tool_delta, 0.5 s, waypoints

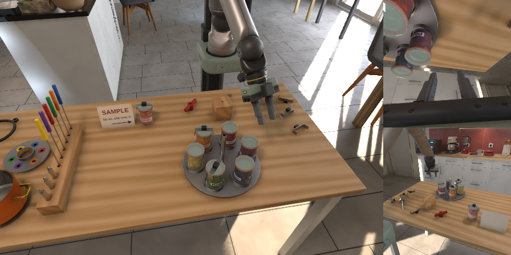R 234 502 549, 28 82 -49, 87 0 49, 37. Base. Camera 667, -1 70 71, 100 2 0

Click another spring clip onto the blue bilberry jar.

R529601516500500500500 B500500500
